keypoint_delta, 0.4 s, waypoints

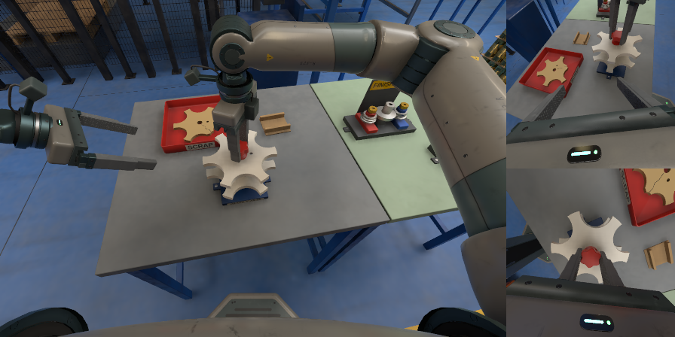R -34 423 377, 0 100 0, 34 0 94, 42. L -272 385 356, 60 68 42, 57 0 -82, 128. Base. Head 0 53. Camera 1442, 0 80 60, 100 0 0

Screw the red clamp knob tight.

R501501500470499550530499448 L500499500500502500500502500 B500500500 E502495
